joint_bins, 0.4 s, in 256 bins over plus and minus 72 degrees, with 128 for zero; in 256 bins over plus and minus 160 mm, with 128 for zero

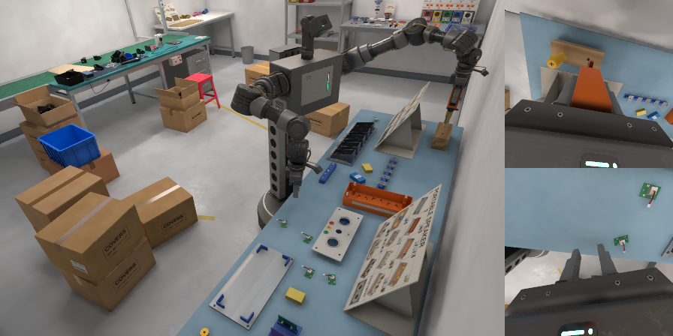R joints 117 51 -131 92 -70 16 -96, 522 -467 107, -1 0 -100, 68 -73 -1, 32. L joints 127 32 -143 60 -79 42 130, 600 472 268, 0 0 -100, 39 -92 0, 42. Torso joints 679. Base. Camera 1273 -1131 931, -70 43 -57, 56 83 -6

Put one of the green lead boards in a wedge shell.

118 127 126 95 130 136 95 74 128 128 128 128 128 128 128 74 128 128 128 128
